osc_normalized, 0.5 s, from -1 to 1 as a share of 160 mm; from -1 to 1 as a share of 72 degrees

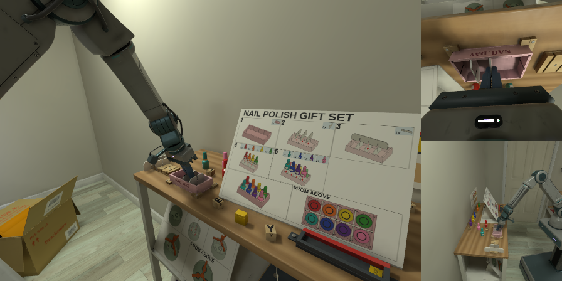R 626 -75 39, 36 -11 -93, 29 96 0, 2. Base. Camera 99 -441 341, 85 45 -27, 45 -89 -6

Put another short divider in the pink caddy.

[0.001, 0.000, 0.000, 0.002, 0.007, 0.000, 0.49, 0.000, 0.000, 0.000]
